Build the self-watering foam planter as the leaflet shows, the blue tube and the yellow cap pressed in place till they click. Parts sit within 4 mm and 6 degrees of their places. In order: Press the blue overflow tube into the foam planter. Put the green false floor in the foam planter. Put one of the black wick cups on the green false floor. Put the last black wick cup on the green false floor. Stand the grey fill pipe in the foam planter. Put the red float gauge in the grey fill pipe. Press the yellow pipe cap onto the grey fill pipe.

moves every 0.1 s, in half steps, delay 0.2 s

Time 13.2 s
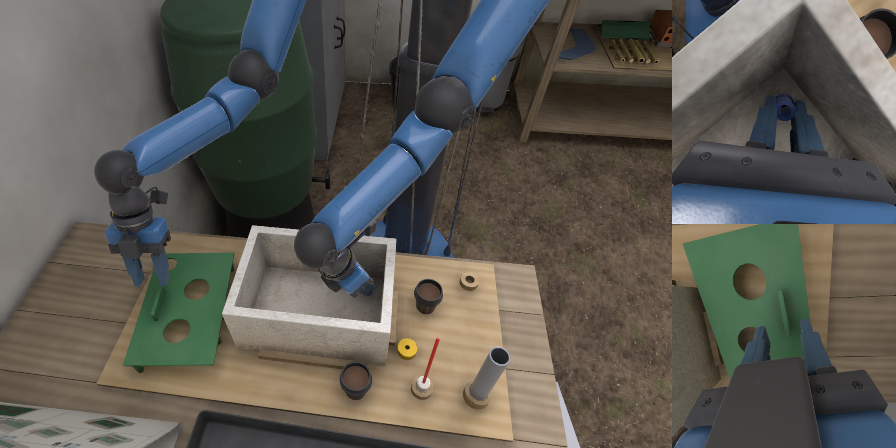C549 R405682370500595469400500500039e456619450 L510698377538589525554500416021e543612410

L509508505490500516500
L511512506491500514500
L507512505492500510500
L503508503
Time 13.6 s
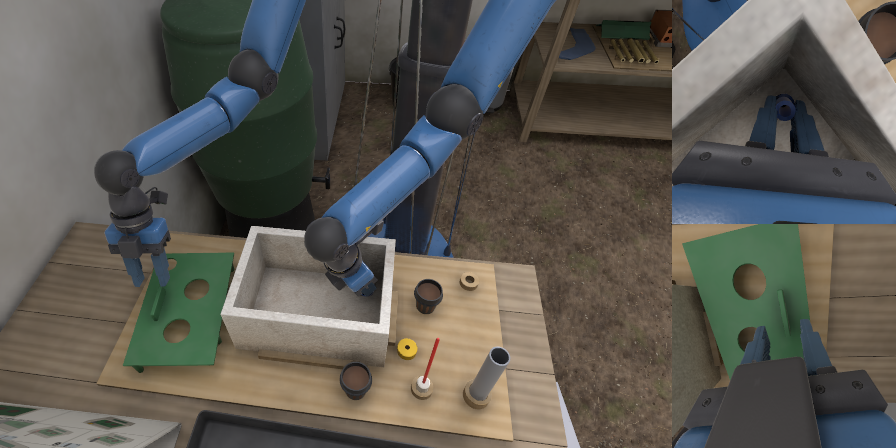C549 R406682370500595469400500500039e456619450 L511700378529594520554501416021e551621417

hold
hold
L500510500
L500516500499500502500
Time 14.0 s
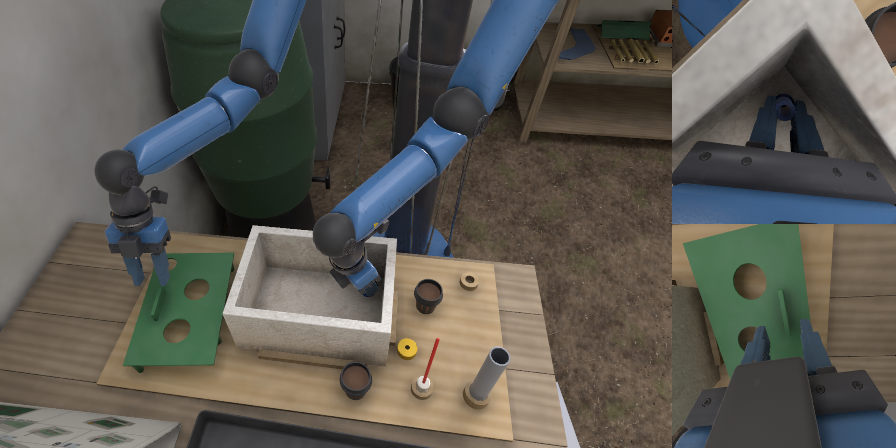C549 R405682370500595469400500500039e456619450 L512701378528594518554500416021e553622418

L500524500
L500530500
L500532500
R498508495 L500528500
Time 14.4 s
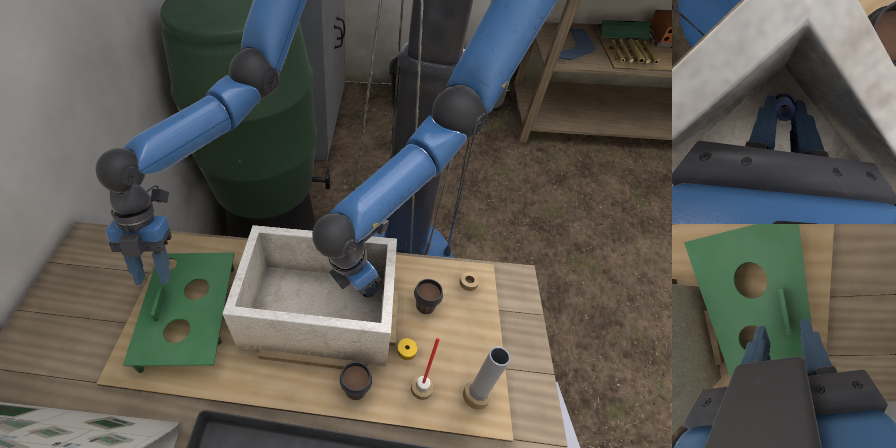C549 R406681371500595469400500500039e456619450 L512701378528594518554500416021e552621417

R498522493500500500500 L502516501
R498538489 L502504501
R498550487 L502494501
R502554490 L499488502
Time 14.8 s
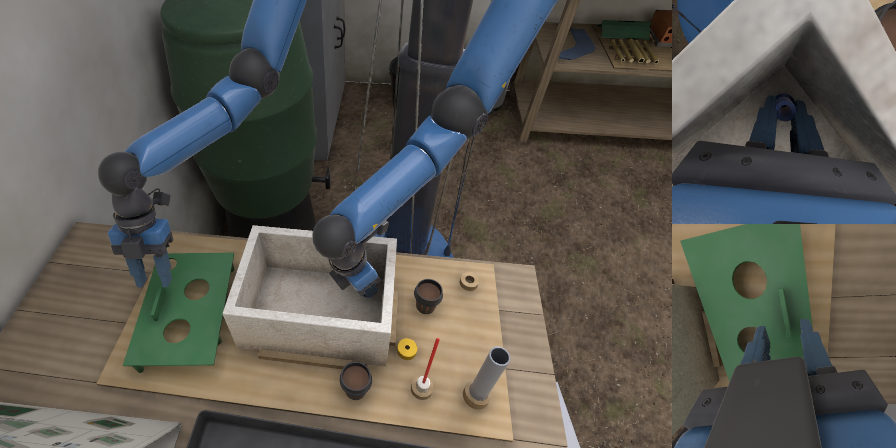C549 R406686370500595469400500500039e455618449 L512702378527595518554500416021e552622418

R503542497 L501492503
R503522499 L501502503
R502510501 L502506501
R500502500
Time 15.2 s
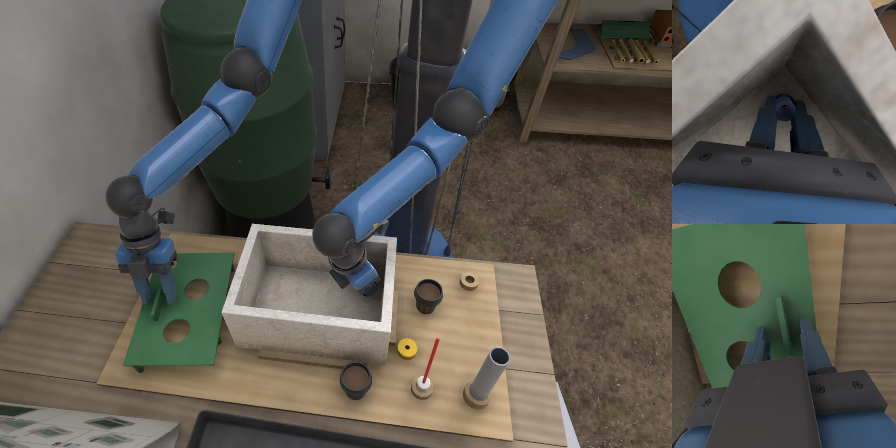C549 R406696368500595469400500500039e453615445 L512701378527595518554500416021e553622419

hold
hold
hold
hold
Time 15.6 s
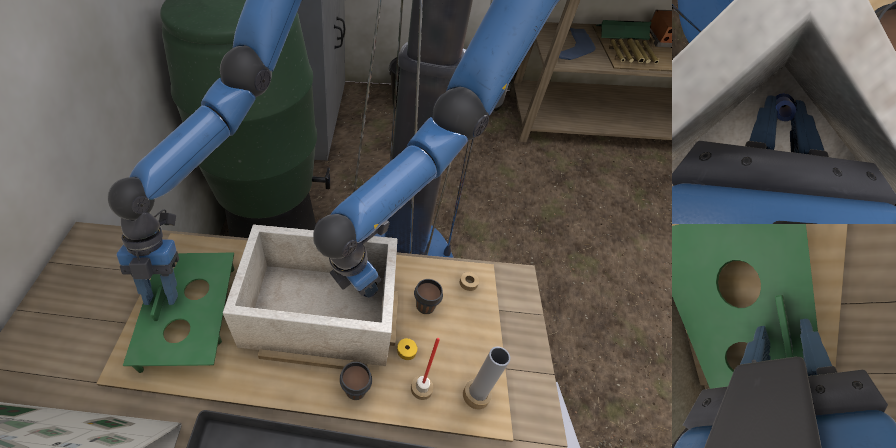C549 R406696368500595469400500500039e453615445 L512702378527595518554500416021e553622418

L499502502
L499504502
hold
hold
R500500500500500500460 L500502500502500501510
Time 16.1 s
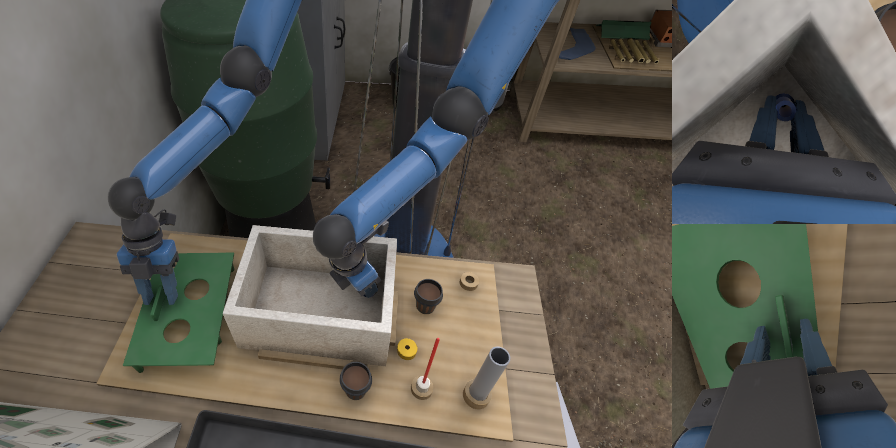C549 R406696368500595469400500500039e453615445 L512702378527595518554500416021e552622418

hold
hold
hold
hold
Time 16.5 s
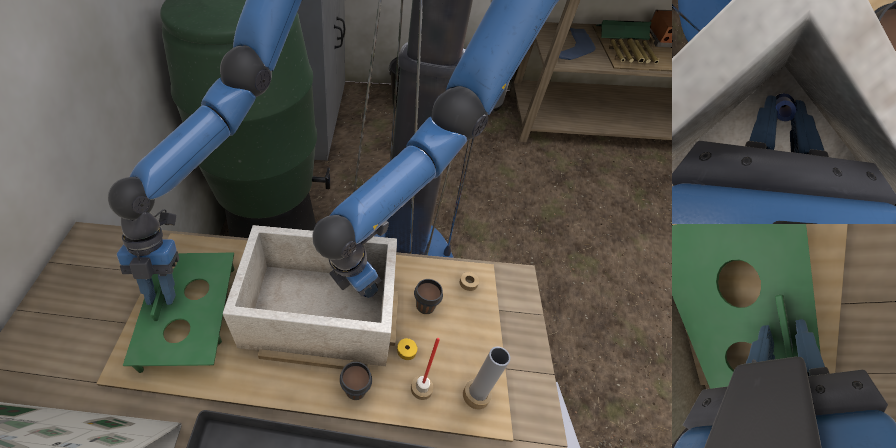C549 R406696368500595469400500500015e453615445 L512702378527594518554500416031e552622418

L500500500
R500492500 L498494499
R500480500 L494482498
R501452498 L489460494499506502500
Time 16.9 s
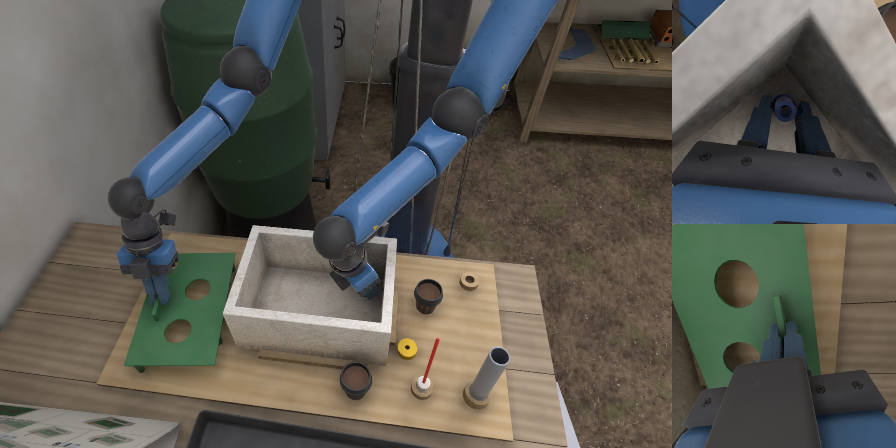C549 R406696368500595469400500500007e453615446 L512702378527594518554501416031e552622418

R502416501 L486438491500516506500
R504390501 L485418488498538512500
R508378501 L486404486498566518500
R516380502 L500406489497584520500
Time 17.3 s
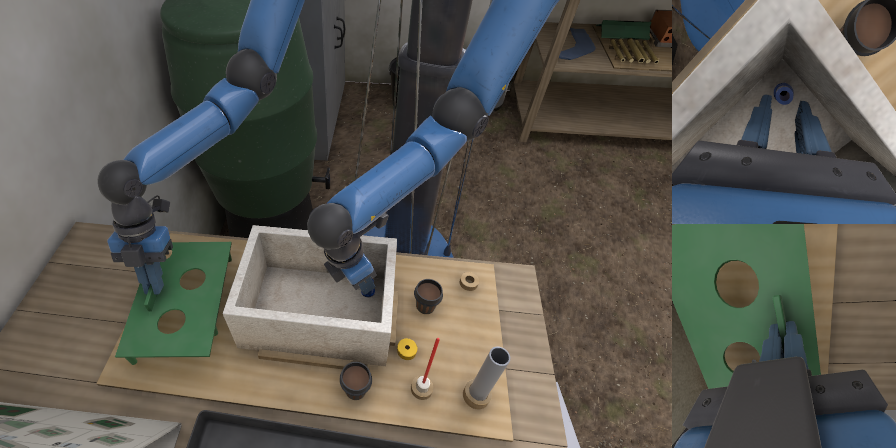C549 R406679368500595469400500500007e456618449 L508689375525596514541502409031e554623420

R523384502 L522420493495588519500
R532408501 L543440499492590516500
R544444503 L563462502488594510500
R561482501 L573480503485596507500
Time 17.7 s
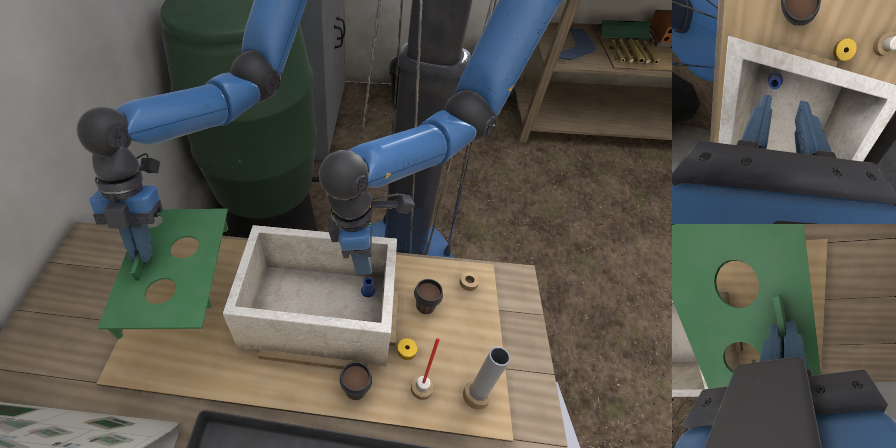C549 R411655368500595469400500500007e458619448 L512671374513599496477500403031e563630428

R577510498 L577488504482596504500
R592518493500486500500 L578496507477594498500
R605514487498462499500 L578502507475592493500
R605504485499444497500 L575512504472588490500
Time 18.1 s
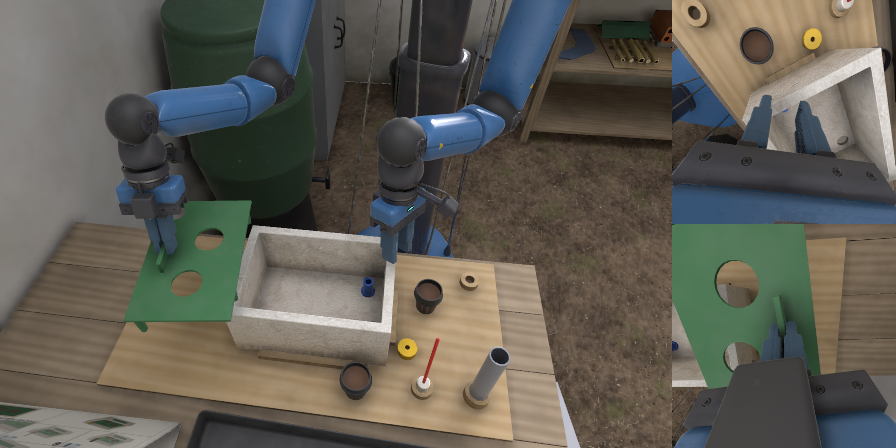C549 R424655368500595469400499499007e463622450 L526668375502598480424488436031e576635438

R593498485501438498500 L570526500471582487500
R583494483500438500500 L551546495471574485500
R576492483498438499500 L522564487474566484500
R573490486501438498500 L503566486479550486500
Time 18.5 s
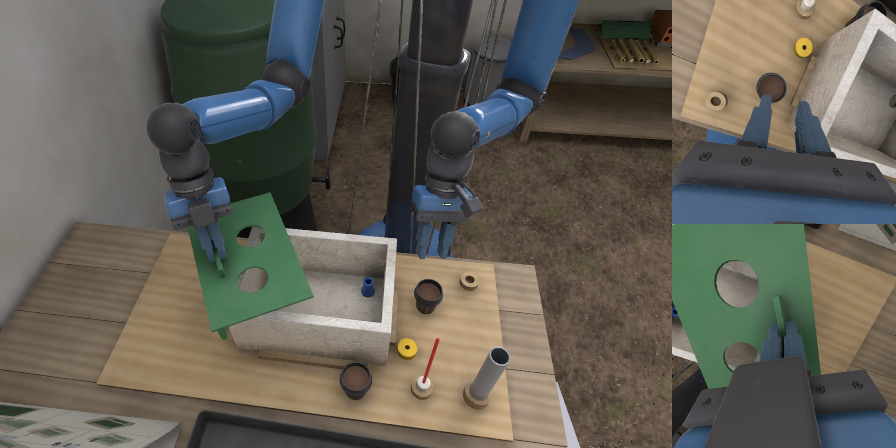C549 R448656365514595473412499453007e471625450 L543674375489591461401490505031e597637460

R571492487501438498500 L497550490486530491500
R574492484499438497500 L496528494493516495500
R578492486500438500500 L499510497496506499500
R581496487500442500500
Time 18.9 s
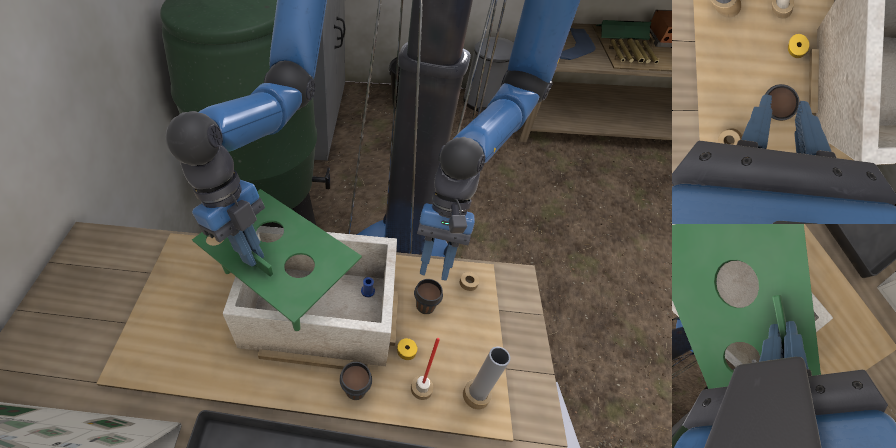C549 R465655362526595482444500417007e474622445 L543685373484588454405500532031e599636464

R584502486500448500500
R566510488501460498500
R536516494501478498500
R511516498500492500500
